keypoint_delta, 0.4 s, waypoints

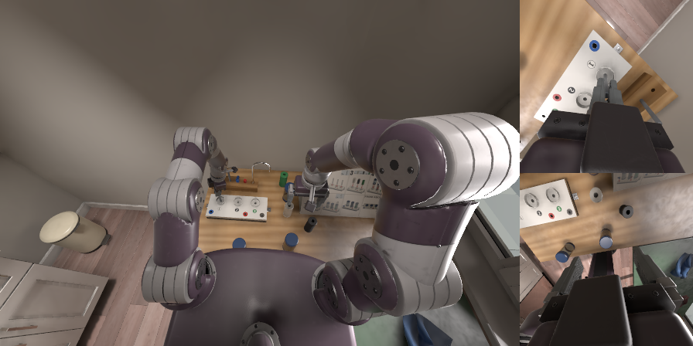R 156 576 299, 0 100 0, 100 0 -7, 94. L -214 803 465, -19 98 -9, -43 0 90, 10. Base. Camera 938, 0 81 59, 100 0 0

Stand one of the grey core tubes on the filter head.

R500500500500500501500500501 L500500500495500512506500487 B500500500
